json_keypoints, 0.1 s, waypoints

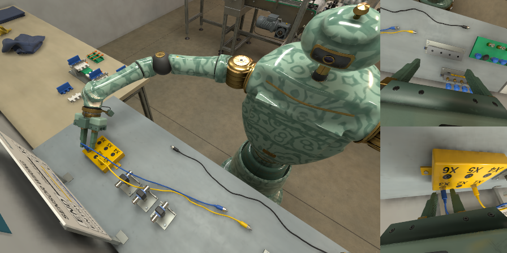R 634 -583 916, 67 24 -70, -34 94 0, 31. L 538 221 1114, 0 0 -100, 0 100 0, 110. Base. Camera 682 -21 1531, -47 -38 -79, -61 79 -2
{"right": {"points": [553.8, -612.4, 1001.0, 642.6, -607.6, 916.5, 625.0, -559.2, 916.4]}, "left": {"points": [538.4, 221.3, 1233.6, 538.4, 286.3, 1113.7, 538.4, 156.3, 1113.6]}, "base": [0.0, 0.0, 0.000]}

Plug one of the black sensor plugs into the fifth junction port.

{"right": {"points": [553.7, -612.4, 1000.9, 642.6, -607.6, 916.5, 625.0, -559.3, 916.4]}, "left": {"points": [539.1, 221.1, 1233.0, 539.1, 286.2, 1113.1, 539.1, 156.2, 1113.0]}, "base": [-0.1, -0.4, 0.000]}
